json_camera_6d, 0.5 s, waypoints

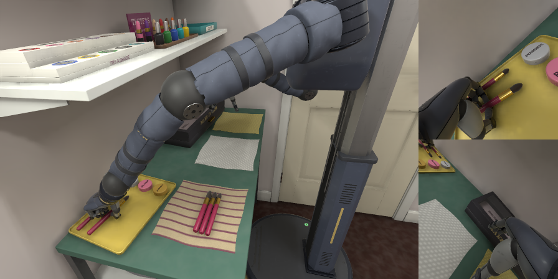R 70 -141 1053, 6 86 50, -99 0 10, 96, tips 15 -12 123, 21 106 124, 4 106 125, -13 107 122, -28 104 102. L -324 251 729, 2 86 51, 91 19 -36, 3, tips 18 -34 106, 18 -59 107, 7 -44 69, -10 -40 61, -21 -39 55. Base. Camera 1021, -6 -86 -50
{"right": {"position": [0.070, -0.141, 1.053], "rotation": [-0.087, 0.503, -0.860, -0.995, 0.004, 0.103], "gripper": 0.096, "thumb": [0.015, -0.012, 0.123], "index": [0.021, 0.106, 0.124], "middle": [0.004, 0.106, 0.125], "ring": [-0.013, 0.107, 0.122], "little": [-0.028, 0.104, 0.102]}, "left": {"position": [-0.324, 0.251, 0.729], "rotation": [0.404, -0.476, 0.781, 0.915, 0.188, -0.358], "gripper": 0.003, "thumb": [0.018, -0.034, 0.106], "index": [0.018, -0.059, 0.107], "middle": [0.007, -0.044, 0.069], "ring": [-0.010, -0.040, 0.061], "little": [-0.021, -0.039, 0.055]}, "base": [0.000, 0.000, 0.000]}

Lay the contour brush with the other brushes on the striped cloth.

{"right": {"position": [0.070, -0.141, 1.053], "rotation": [-0.087, 0.503, -0.860, -0.995, 0.004, 0.103], "gripper": 0.096, "thumb": [0.015, -0.012, 0.123], "index": [0.021, 0.106, 0.124], "middle": [0.004, 0.106, 0.125], "ring": [-0.013, 0.107, 0.122], "little": [-0.028, 0.104, 0.102]}, "left": {"position": [-0.324, 0.246, 0.726], "rotation": [0.403, -0.477, 0.781, 0.915, 0.188, -0.358], "gripper": 0.000, "thumb": [0.018, -0.036, 0.105], "index": [0.019, -0.055, 0.106], "middle": [0.007, -0.045, 0.065], "ring": [-0.010, -0.041, 0.058], "little": [-0.020, -0.040, 0.053]}, "base": [0.000, 0.000, 0.000]}
